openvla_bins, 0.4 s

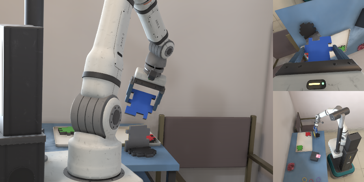R 17 43 1658, -31 88 36, -95 -30 -10, 96. Base. Camera 1278, 5 -99 -16

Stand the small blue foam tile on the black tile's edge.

145 156 105 175 104 117 223 128 128 128
